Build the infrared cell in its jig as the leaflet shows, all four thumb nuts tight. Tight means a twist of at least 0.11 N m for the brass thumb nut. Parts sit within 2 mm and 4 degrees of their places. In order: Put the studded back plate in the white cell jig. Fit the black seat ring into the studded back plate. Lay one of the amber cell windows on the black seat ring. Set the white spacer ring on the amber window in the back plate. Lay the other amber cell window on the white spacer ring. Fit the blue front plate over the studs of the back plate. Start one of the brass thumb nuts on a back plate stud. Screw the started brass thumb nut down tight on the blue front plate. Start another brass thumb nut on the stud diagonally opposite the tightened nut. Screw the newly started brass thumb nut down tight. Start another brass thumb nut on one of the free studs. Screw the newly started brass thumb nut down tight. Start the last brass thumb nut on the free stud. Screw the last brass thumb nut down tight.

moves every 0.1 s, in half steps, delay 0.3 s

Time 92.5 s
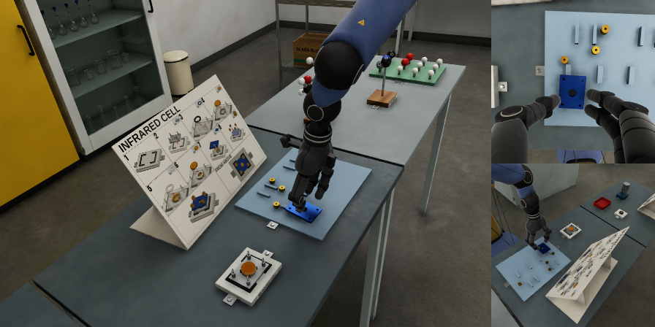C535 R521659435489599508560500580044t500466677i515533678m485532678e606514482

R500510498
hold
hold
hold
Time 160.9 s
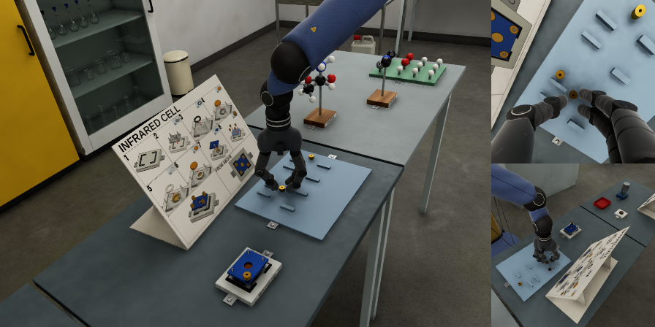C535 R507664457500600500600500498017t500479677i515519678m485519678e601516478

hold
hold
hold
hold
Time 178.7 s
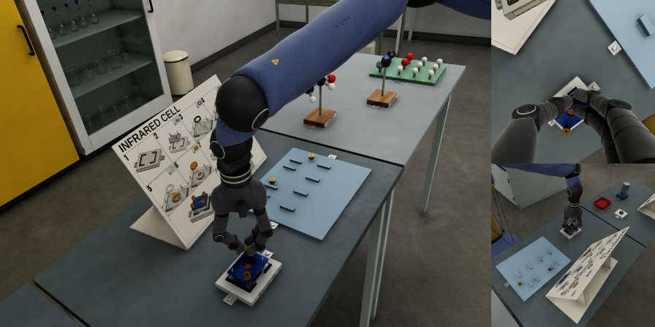C535 R483657398500600500600500508000t500487676i515510677m485510677e577538446

R505500503500602500500
R505500503500600498500
R504500501500598498500
R506500501500598500500e497530505
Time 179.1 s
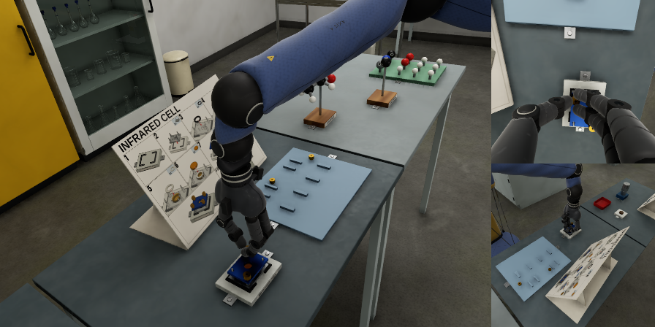C535 R483657399499600500569500428000t500488675i515509676m485511677e577548452

R506500499500598500500
R506500499500598500500
R505502497500598500500e496528499
R505500497500598500500e494514493
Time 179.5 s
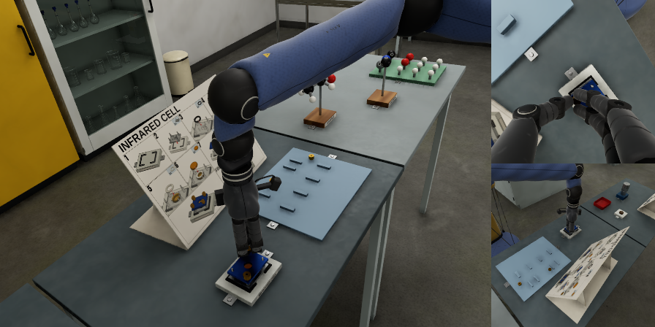C535 R484657399500600499512499401000t500489675i515509676m485511677e577553454

R504500497500596500500m500497499e497506495
R503500495500594500500e496502493
R501500496500594500500i500500501e496504493
R501500496500594500500e496506493
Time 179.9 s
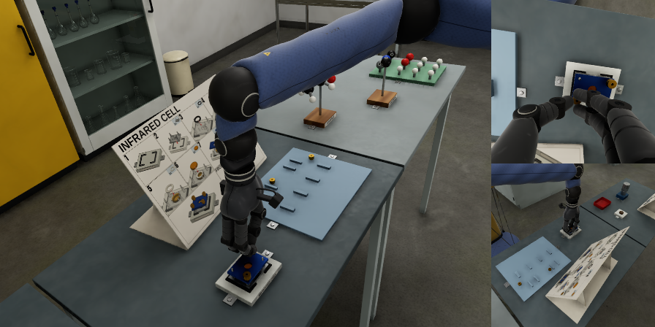C535 R485657399499600500442499419000t500490675i515509676m485511677e577558455

R501500496500596500500e496502491
R502500498500590500500e496494489
R500500498500580500500e497476486
R500500500500560500500e499468488
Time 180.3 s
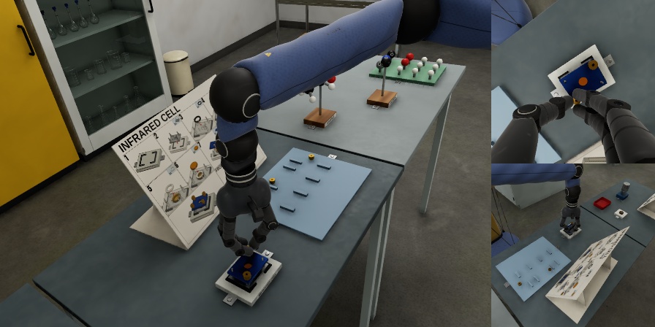C535 R485657398500600500401500485000t500489675i515508676m485510677e577558455

R502500500500530500500
hold
hold
R500500502e498492492
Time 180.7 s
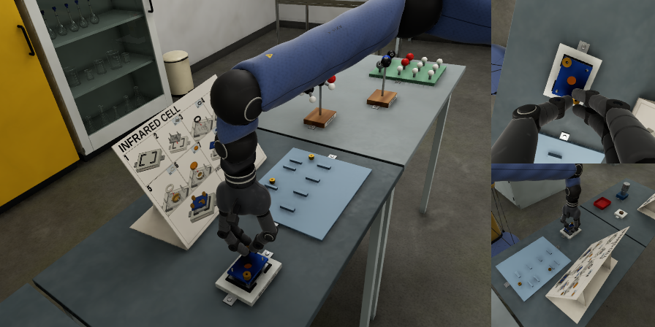C535 R485657397500600500407500536000t500489675i515507676m485510677e577552453

R500500502502496500500t500501500i500503501m500499500e500482490
R502496502502482500500t500497501i500507502m500503501
R502492502500462500500t500494501i500509502m500507501
R501492504500434500500t500494501i500509502m500507501
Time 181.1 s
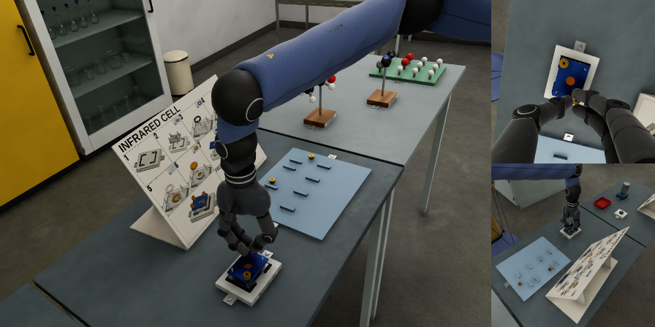C535 R485657397500600499407500537000t500489675i515507676m485510677e577552453

R501492504500408502500i500509502e502468489
R502494502502398502500i500507502e500462482
R502494500502398500500i500503501
R500496498500396500500i500499500
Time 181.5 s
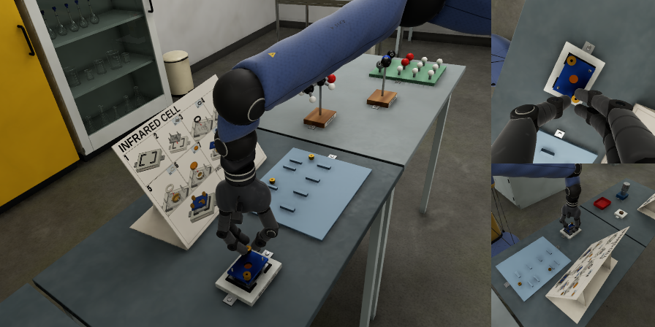C535 R485656399500600500400500502009t500483676i515514677m485515678e578545452

R496496501500394500500e501466477
R496498503500394500500
R498496500500394502500e500462471
R498498498500394502500
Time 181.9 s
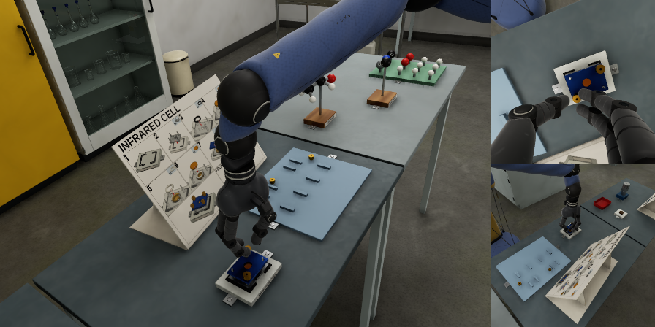C535 R485656399500600500421500439013t500482677i515518678m485517678e578539450

R498496498500392502500
R497498496500390500500e500464459
R497498496502390500500
R497496495502390502500
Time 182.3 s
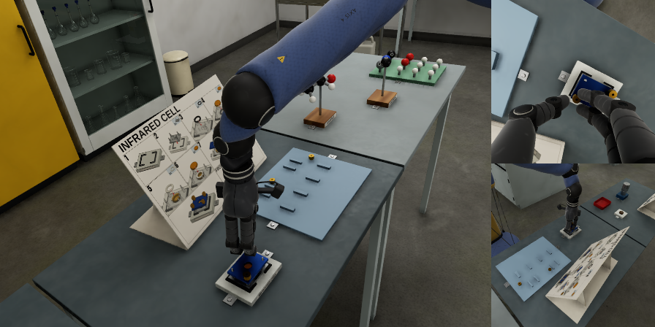C535 R484656399500600500499500400012t500482677i515517678m485517678e579528443

R499496494500386502500
R499496494500384500500e502470453
R499496494500384500500
R500498492500384502500e503470448
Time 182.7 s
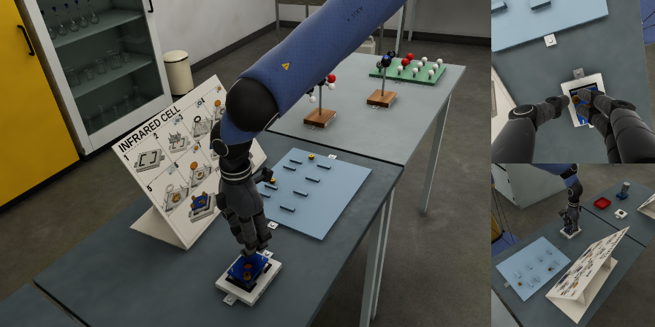C535 R483656399500600500573500432012t500482677i515517678m485517678e580519434

R503498493500390502500e504474450
R503496495500398500500
R503498495500402500500e500496482
R504498497500404500500e498504500
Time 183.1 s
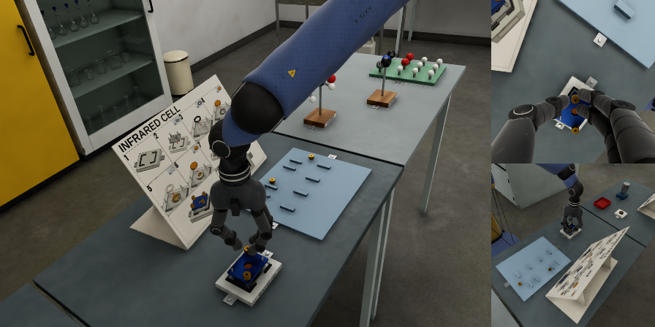C535 R483656398500600500600500502012t500482677i515517678m485517678e581513425

R504498497500404500500e499506504
R505498497500402500500e498506502
R505496497500402500500e498506502
R505498497500404500500e498506502
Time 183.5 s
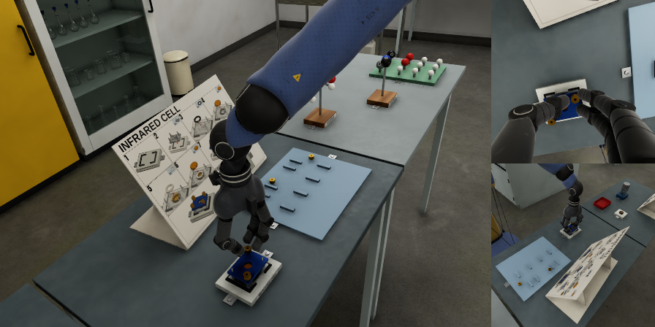C535 R483656397500600500565500576012t500482677i515517678m485517678e582509419

R506500499500404500500e498506502
R506502499500404502500e495510507
R504504499500410502500e494518518
R504506501500424500500e491526524
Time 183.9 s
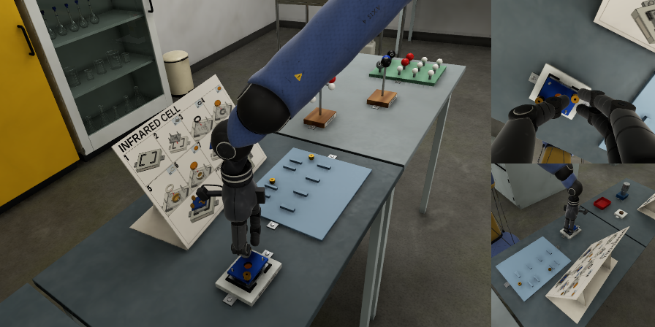C535 R484656397500600500507500600012t500482677i515517678m485517678e582509419

R504504501500444500500e490524522
R504502501500464500500e493518514
hold
R502498498502496500500
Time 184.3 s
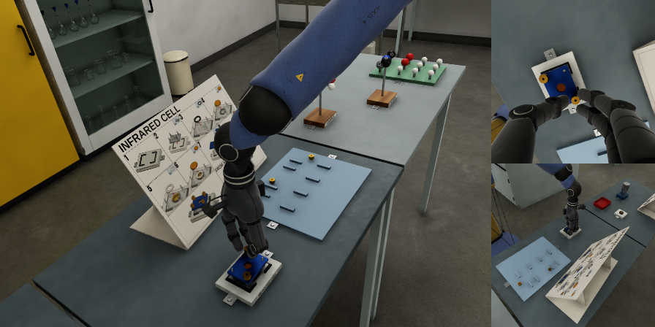C535 R485657397500600500440500580012t500482677i515517678m485517678e582511424

hold
R502498498500500500500
hold
hold
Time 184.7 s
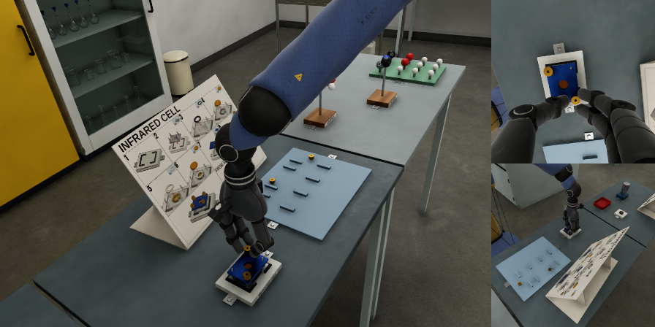C535 R485658397500600500431500573012t500482677i515517678m485517678e582511424

R500496498t500505500i500495500m500495500e493516508
R499496496e494518511
R500498498500504500500t500505500i500495500m500495500
R502498498500512500500i500494500m500494500
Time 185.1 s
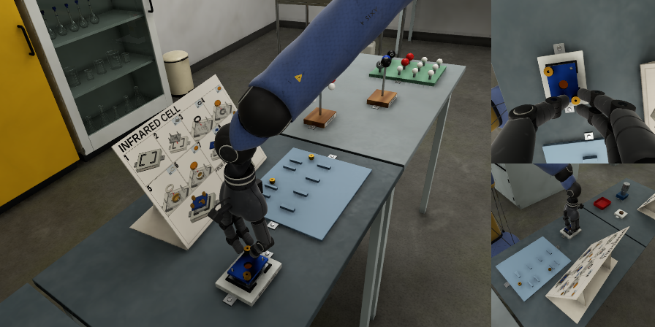C535 R485658397500600500431500573012t500482677i515517678m485517678e582511424

R500498498500534500500t500499500i500494500m500494500
R499498496500558500500t500502499i500498499m500498499
R497498496500582500500t500505498i500497498m500497498
R497500496500598500500t500507498
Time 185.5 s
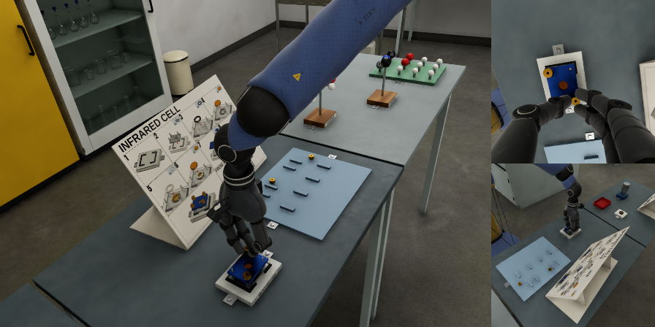C535 R485658397500600500434500575003t500486677i515512679m485512679e581513426

R498498498500606500500i500498499m500495498
R498498500500610500500
R498498500500610500500m500494497
R498498502500608500500
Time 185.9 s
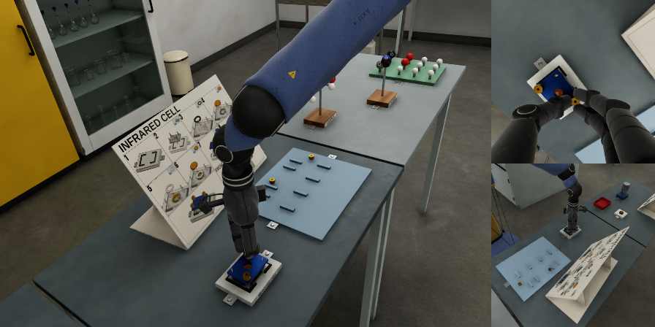C535 R484658397500600500496500600001t500487677i515509678m485512679e580521435

R498498502500608500500
R498498502500608498500
R498498502500608498500
R500498502500608500500
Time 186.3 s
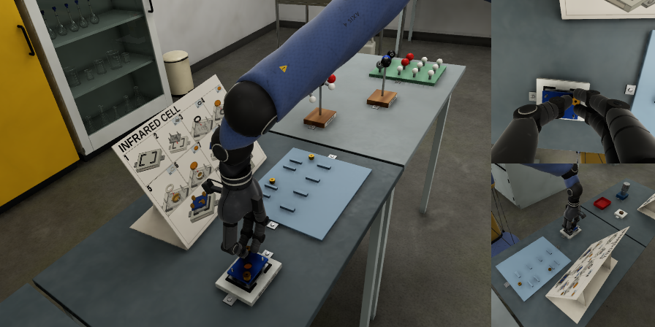C535 R483658397499600500570501571000t500487677i515509678m485511678e578531442

R501498504500608500500
R503498504500606500500
R502500502500604498500m500495499e493538504
R502498502500602498500m500494498
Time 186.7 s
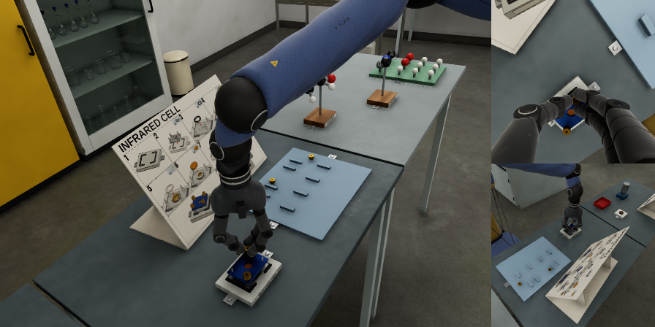C535 R483658398500600500600500508000t500488677i515509678m485512678e577539446

R504498501500602500500m500495498
R504500501500600500500
R504498501500600500500
R506498499500600500500
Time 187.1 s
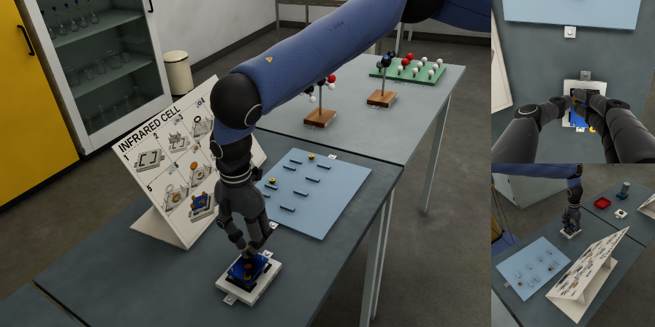C535 R483658399500600499576500435000t500488677i515509678m485512679e577546450

R506500499500598498500t500504498i500497499
R504498497500596498500e495528495
R504498497500594500500
R504498497500594500500e497510496
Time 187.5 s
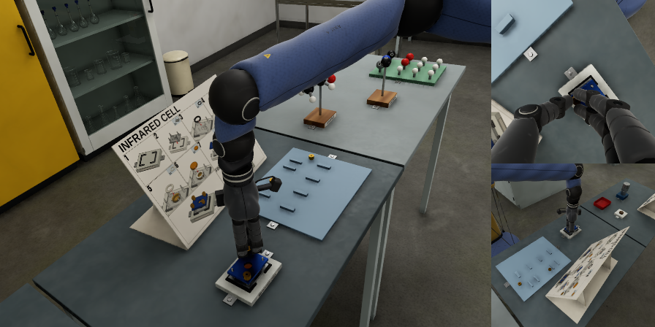C535 R484658399499600500511500401000t500489677i515509678m485512678e577554454

R504500497500594500500e496500493
R503498495500596500500e496502493
R503498495500596500500e497508495
R501498496500594500500e496506493
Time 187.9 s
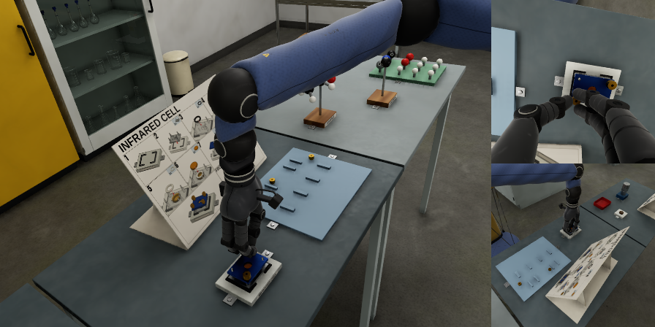C535 R485658399500600500444500417000t500489676i515509677m485512678e577558455

R501498496500594500500e496504493
R501498496500592500500e499496494
R501498496500582500500e497476486
R502498498500562500500e499464486
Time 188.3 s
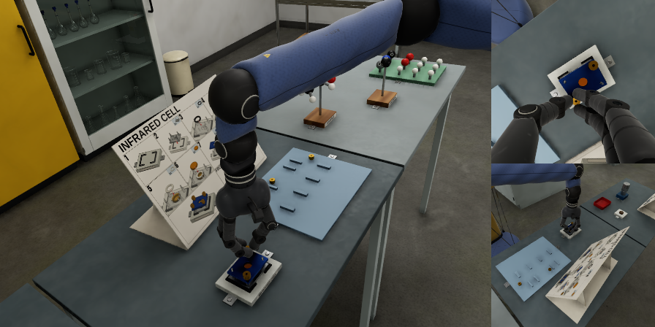C535 R485658398500600500401500483000t500488676i515508677m485512678e577558454

R502498498500532500500
R502498500500510500500
hold
hold
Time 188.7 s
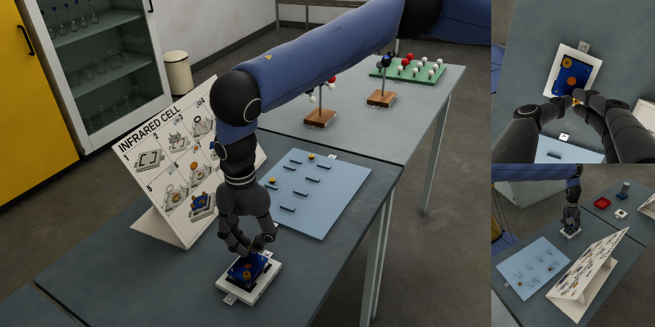C535 R485658397500600500406500533000t500488676i515508677m485512678e577553453

Ri500499499e499494494
R500498500500494500500t500501499i500502500m500498499
R500494502500480500500t500497500i500506501m500503500e501484494
R502490502500462502500t500494500i500508501m500505500
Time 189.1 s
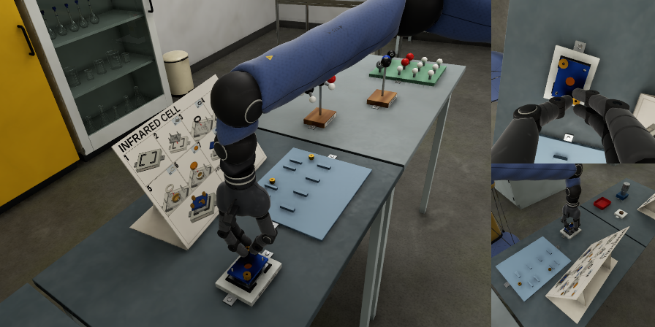C535 R485658397500600500407500538000t500488676i515508677m485511678e577553453

R502488502502434502500i500508501m500505500
R502490502502410500500t500496500i500507501e501468484
R500494500500400500500t500499500i500503500e500466482
R500496502500398500500i500501500
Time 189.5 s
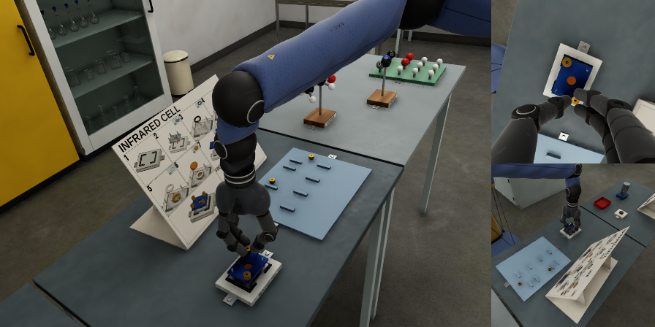C535 R485657398500600500403500524005t500485676i515512677m485513678e577549453

R500498502500398500500i500499500
R498496502500396500500e499466476
R498496500500394500500
R498496498502394502500
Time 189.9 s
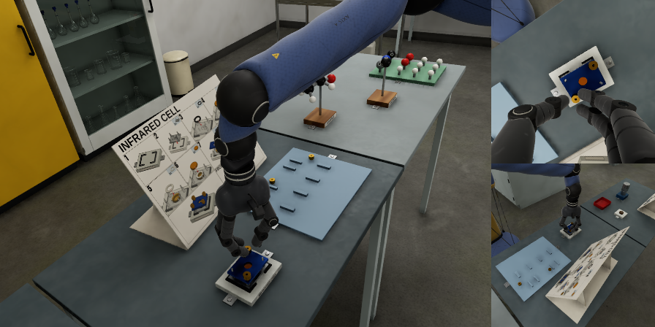C535 R485656399500600500416500446012t500482676i515517678m485517678e578539449

R498498498502394502500e501464467
R496496499500392500500
R496496499500390500500
R497498496500390502500e502464461
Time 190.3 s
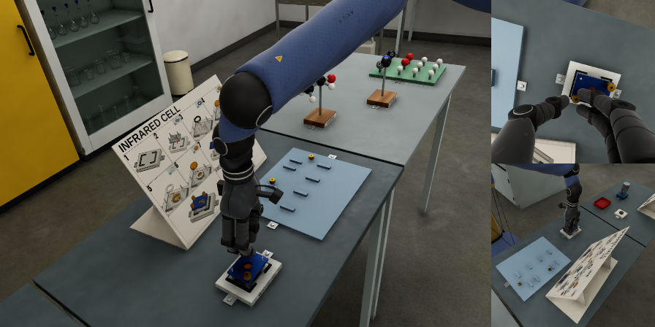C535 R484656399500600500469500405012t500482676i515517678m485517678e579533446

R497498496500388502500
R499496494500386500500
R499496494500386500500
R501498494500384502500e501468449
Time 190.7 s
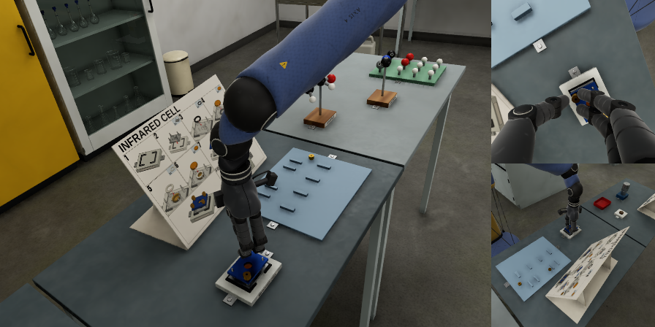C535 R483656399500600500549500413012t500482676i515517678m485517678e580523438

R501498494500384502500
R503496493500390502500
R503496495500398500500
R503498495500402500500e499496478
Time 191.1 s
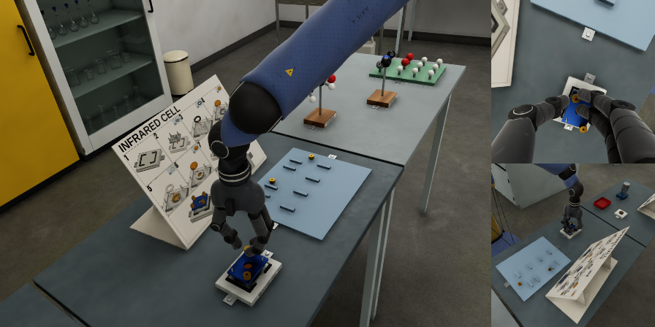C535 R483656398500600500600500491012t500482676i515517678m485517678e581513425

R503498495500404500500e497506496
R505498497500404502500e496506503
R505498497500402502500e498504502
R505496497500402500500e496506501
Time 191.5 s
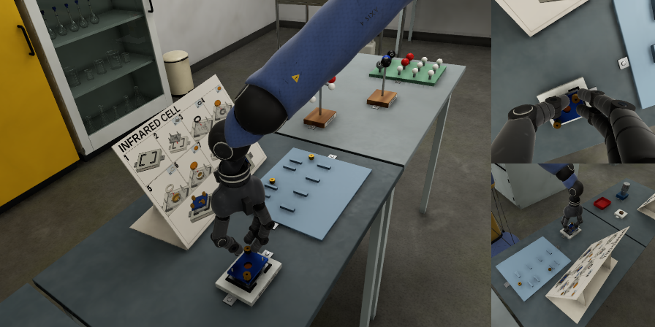C535 R483656397500600500578500563012t500482676i515517678m485517678e582510419

R505498497500404500500e496508501
R506500499500404500500e496508503
R506502501500404500500e495512507
R504504501500410500500e494518518
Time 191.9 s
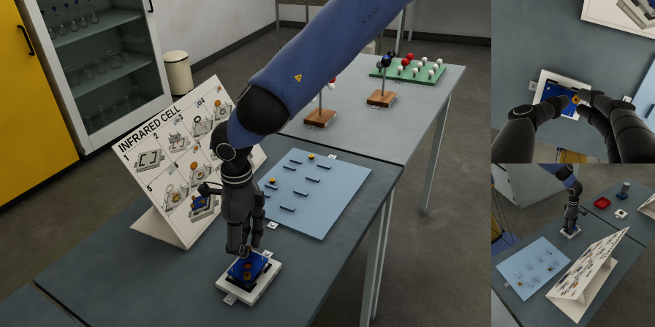C535 R484656397500600500516500599012t500482676i515517678m485517678e582509419

R504506501500424500500e491526524
R504504499500444502500e492522520
R502502500500464502500e495518513
R502498498500484500500
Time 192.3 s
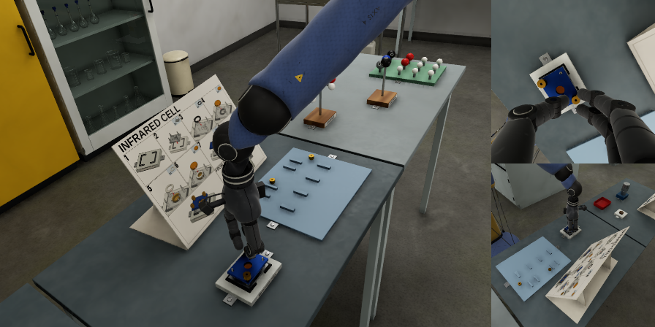C535 R485657397500600500456500590012t500482676i515517678m485517678e582510421

hold
R502498500502500500500
R502498500
hold
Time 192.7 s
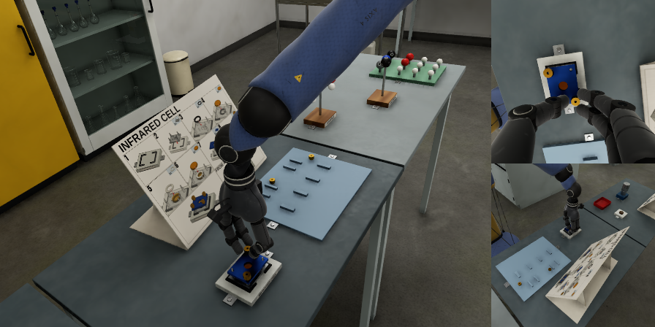C535 R485658397500600499431500573012t500482676i515517678m485517678e582512424

hold
Rt500501500i500498500m500499500e494514511
Rt500505500i500495500m500495500
R502498500500504500500i500495500
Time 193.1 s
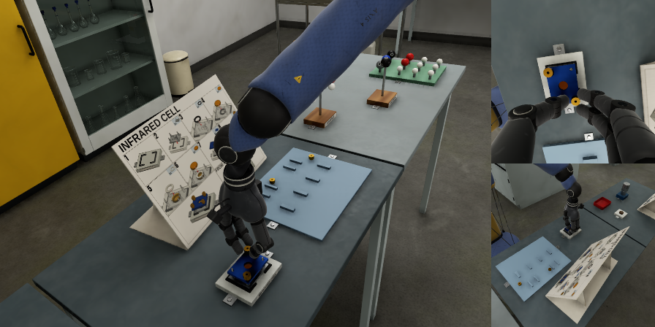C535 R485658397500600500431500573012t500482676i515517678m485517678e582512423

R502498498500512500500t500505500i500495500m500495500
R502496498500532500500t500500501i500494500m500495500
R500498498500556500500t500499500i500494500m500495500
R498498498500582500500t500501499i500498499m500497499
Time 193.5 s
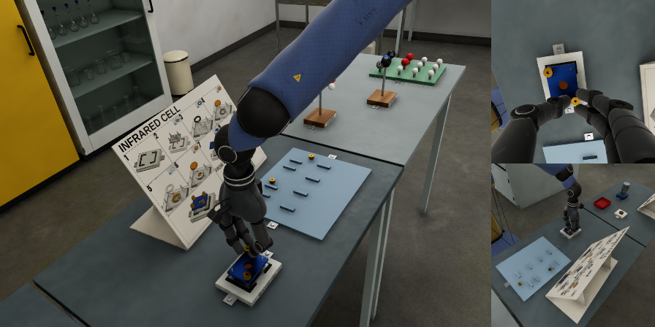C535 R485658397500600500432500573005t500485677i515513678m485514678e581512425

R497498496500600500500t500505498i500498498
R497498496500608500500t500508497i500499498m500497498
R498498498500610500500i500498499m500496498
R498498500500608500500t500505498m500495498
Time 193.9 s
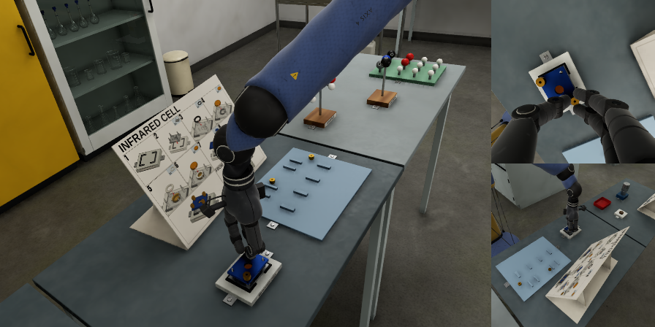C535 R484658397500600500476500597002t500485677i515509678m485511679e580518432

R498498502500608500500
R498498502500608500500
R498498502500608500500
R500498502500610500500
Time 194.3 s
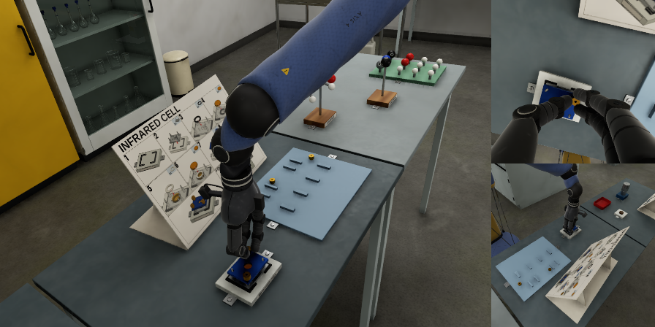C535 R483658397500600500545500589001t500487676i515509678m485512678e579526438

R500498502500610500500
R501498504500606500500
R501498504500604500500
R502498502500604498500
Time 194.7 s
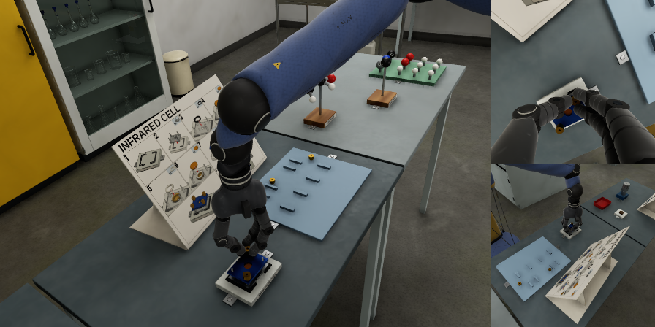C535 R483658398500600500596501528000t500487676i515509678m485512678e578536445

R504498501500604498500
R504498501500602500500m500493497e498534509
R504498501500600500500
R504498501500598500500m500495498
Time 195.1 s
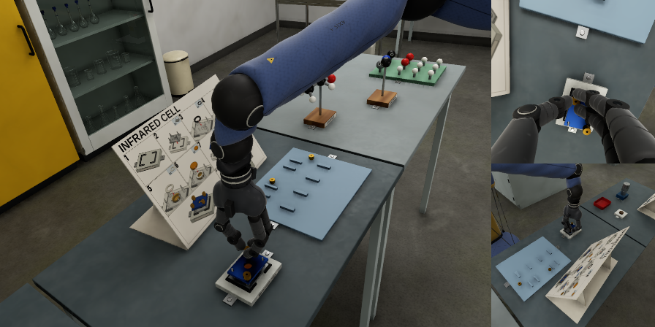C535 R483658398500600500587500451000t500488676i515509678m485512678e577545449

R504498501500598500500t500503499m500494497
R506498499500598500500
R506498499500598500500m500493497e496528501
R504500499500596500500t500504499i500497499m500496499
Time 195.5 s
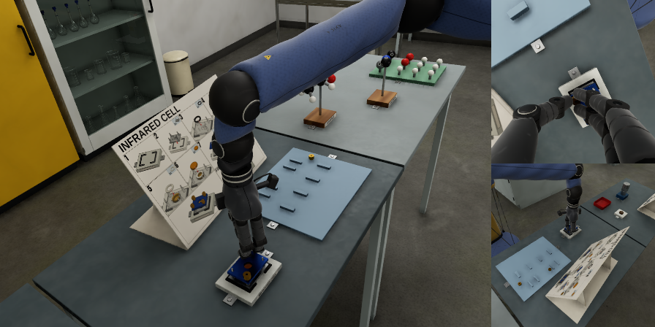C535 R484658399500600500530500405000t500488676i515509678m485512678e577552453

R504498497500594500500e497514496
R504498497500594500500m500496499e496506493
R504500497500594500500e496504493
R503500495500596500500m500495498e499502496
